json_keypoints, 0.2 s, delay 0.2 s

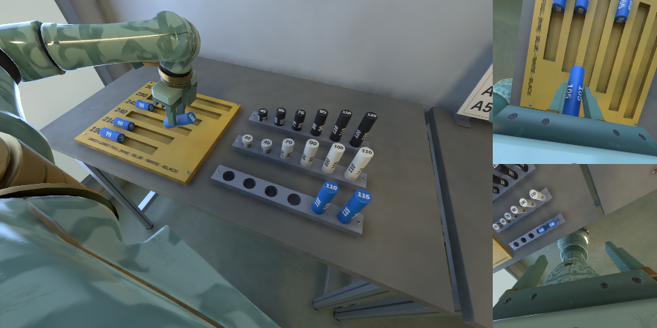R 399 -100 354, 0 0 -100, 0 -100 0, 110. L 382 468 102, -8 28 -96, 97 26 -1, 29. Base. Head 38 52. Camera 146 46 465, 49 38 -79, 61 -79 0
{"right": {"points": [399.4, -100.0, 474.3, 399.2, -35.0, 354.4, 399.3, -165.0, 354.3]}, "left": {"points": [392.0, 434.9, 217.3, 405.9, 474.3, 102.2, 358.6, 461.7, 102.6]}, "base": [0.0, 0.0, 0.000], "head": [0.661, 0.906]}

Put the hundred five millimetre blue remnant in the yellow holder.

{"right": {"points": [399.1, -100.0, 474.4, 399.0, -35.0, 354.4, 399.0, -165.0, 354.4]}, "left": {"points": [394.2, 500.6, 184.6, 385.9, 568.8, 85.8, 366.5, 563.7, 85.9]}, "base": [0.2, 0.2, 0.000], "head": [0.660, 0.906]}
